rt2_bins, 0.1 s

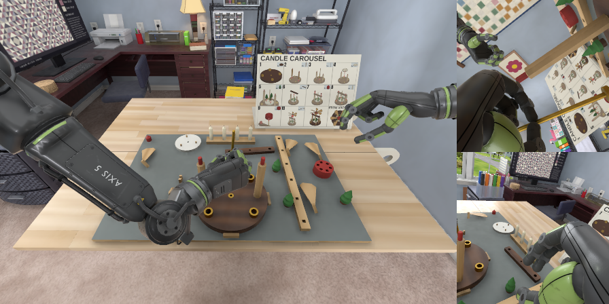R 471 -285 239, -3 55 -84, 72 59 37, 27, tips 15 26 124, 24 68 125, 7 68 126, -10 40 66, -22 39 59. L 456 -12 180, 100 -7 -6, 7 100 -2, 0, tips 18 -37 106, 20 -52 108, 6 -45 63, -10 -43 56, -22 -42 51. Base. Head 0 42. Camera 107 -2 502, 74 0 -67, 0 -100 0

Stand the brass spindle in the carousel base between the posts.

0 128 128 128 128 128 128 186 128 128 128 128 128 128 128 128 128 128 128 128 128 128 128 128 128 123 129 126 128 255 128 128 128 128 128 128 128 128 128 128 128 128 128 128 128 128 128 128 128 128
